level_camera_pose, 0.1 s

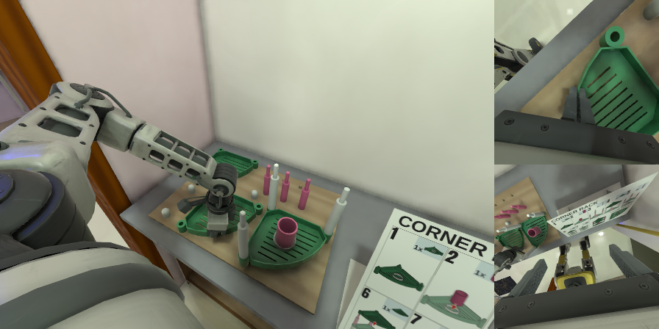R 306 45 113, 0 100 0, 76 0 -65, 110. L -96 520 327, -20 98 -1, -9 0 100, 2. Base. Head 40 39. Camera 552, 0 64 77, 100 0 0
R577511278500600500576500435110 L476630332480598499491500600002 B500500500 E500500

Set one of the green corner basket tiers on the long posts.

L476626333480598499491500600000
